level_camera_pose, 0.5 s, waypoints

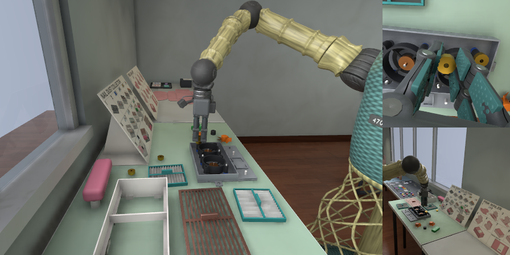R 44 319 738, 0 100 1, 7 -1 100, 21. Base. Camera 426, 1 36 93, 100 -4 0
R511580434500600501507499600021 B500500500

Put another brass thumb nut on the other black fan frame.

R514586424500600501464499593018
